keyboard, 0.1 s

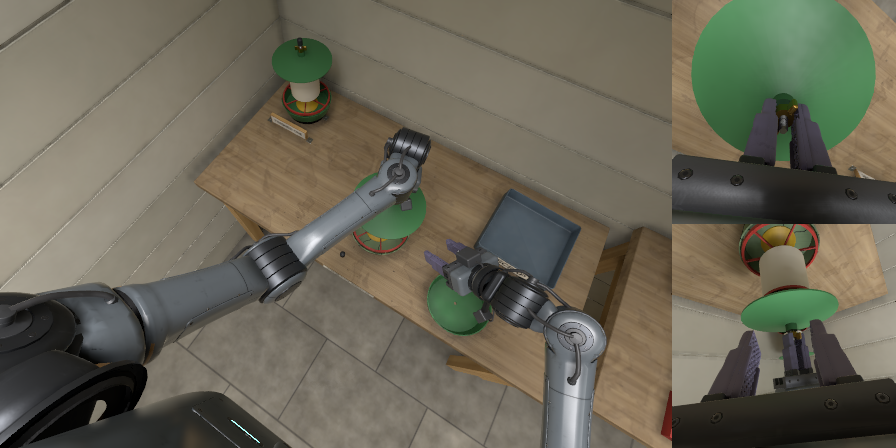R 239 672 193, -33 71 62, -89 0 -46, 50. L 148 723 362, 0 100 0, -98 0 18, 18. Base. Camera 1015, 0 93 36, 100 0 0

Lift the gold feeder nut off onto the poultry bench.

L> r1 x18
